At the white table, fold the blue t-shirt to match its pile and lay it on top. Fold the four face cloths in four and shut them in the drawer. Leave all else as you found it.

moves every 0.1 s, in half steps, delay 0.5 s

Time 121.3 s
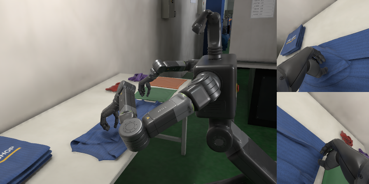C520 R507637613503600498409504542020t515529624i521564626m504564625r487565622l473566609e597597643 L460643512509600500600491497020t515471624i521436625m504436625r488435622l472433609e493612435

L534496498
L534496498
L536500497499500498500
L536500497
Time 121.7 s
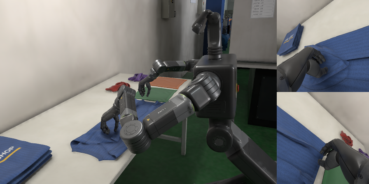C520 R508637613503600498409504542020t515529624i521564626m504564625r487565622l473566609e597597643 L461647512508600501600492497020t515471624i521436625m504436625r488435622l472433609e494613434

L534498498
L534498498
L534498498499500498500
L537498499500500496500
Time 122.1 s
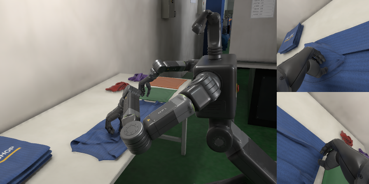C520 R508637613503600498409504542020t515529624i521564626m504564625r487565622l473566609e597597643 L469647512508600501600492497020t515471624i521436625m504436625r488435622l472433609e494614433

L534496498500500496500
L532492499500500496500
L526482499500502496500e491484504
L518474501e483466501
